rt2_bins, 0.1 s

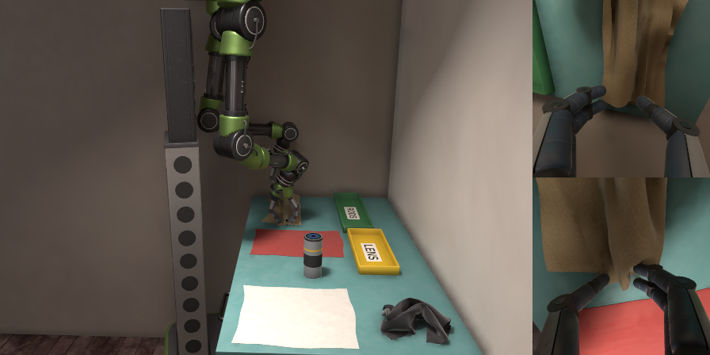R 268 -49 823, 14 -3 -99, 96 -25 14, 32, tips 0 -25 145, 12 25 146, -12 24 146. L 329 195 891, 24 -6 -97, -94 25 -24, 42, tips 0 30 145, 12 -29 146, -12 -29 147. Base. Camera -136 -1674 1491, 19 94 -28, 98 -20 -1

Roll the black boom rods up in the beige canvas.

0 128 129 128 128 128 128 206 128 129 128 128 127 128 128 127 128 128 128 128 128 128 128 171 128 128 128 128 128 128 128 128 128 128 128 128
